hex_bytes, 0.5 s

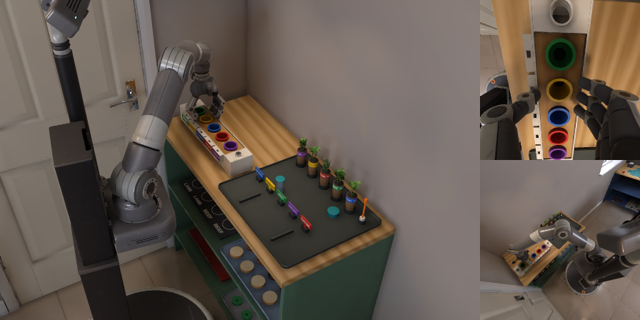R -143 1199 1813, 4 100 1, 88 -4 47, 67, tips 0 -49 176, 30 40 178, 0 42 178, -30 40 178. Base. Camera 1309, 0 62 78, 100 0 0

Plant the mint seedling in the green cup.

3FA9C55E08008008009798008687F2800800800800800800800800800800800800
